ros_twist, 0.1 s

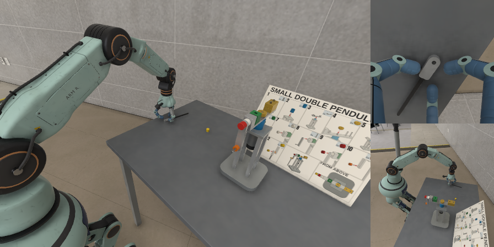R 572 165 12, 0 0 -100, 19 98 0, 38, tips 0 -27 133, 23 13 132, -23 14 132. Base. Camera 38 -462 529, 61 56 -56, 69 -72 4

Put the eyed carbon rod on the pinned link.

twist: {linear: {x: 0.003, y: 0.002, z: -0.025}, angular: {x: -0.01, y: -0.03, z: -0.02}}
gripper: {position: 0.038}
thumb: {thumb_x: 0.000, thumb_y: 0.000, thumb_z: 0.000}
index: {index_x: 0.000, index_y: 0.000, index_z: 0.000}
middle: {middle_x: 0.000, middle_y: 0.000, middle_z: 0.000}
cmd_vel: {linear: {x: 0.000, y: 0.000}, angular: {z: 0.00}}
